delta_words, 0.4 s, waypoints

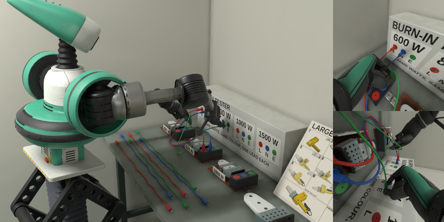R 236 638 1566, 67 62 40, -53 2 85, 2, tips 13 34 125, 16 58 126, 6 44 67, -10 41 60, -21 40 54. L 101 667 1708, 61 78 -14, -13 -8 -99, 1, tips 14 -35 124, 16 -58 126, 7 -44 68, -10 -42 60, -21 -40 54. Base. Camera 1559, -1 34 94, 100 2 0

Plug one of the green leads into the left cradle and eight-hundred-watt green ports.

R right 7 away 3 tipaway 0 close 2t501507498i500494498m500500500r500500500l500500500 L left 1 up 1 tipaway 2 close 1t502494498i501506498m500500500r500500500l500499500 B500500500
